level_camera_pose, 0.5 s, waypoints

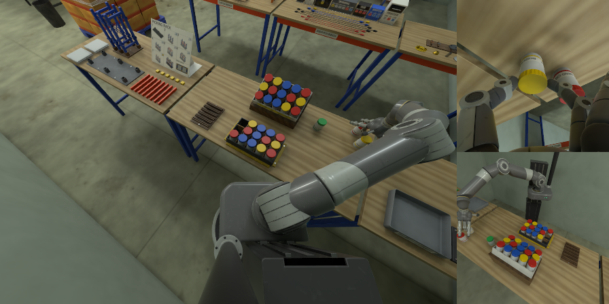R 830 775 479, 24 97 10, -23 -4 97, 50, tips 0 -38 176, 30 124 157, 0 35 178, -30 120 161. Base. Camera 858, 0 89 45, 100 0 0
R708694370524597510477496597050t500500500i500500500m500500500r500500500 B500500500

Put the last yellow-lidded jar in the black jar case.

R707693370524597510477496597032t500519495i500490509m500470491r500493506
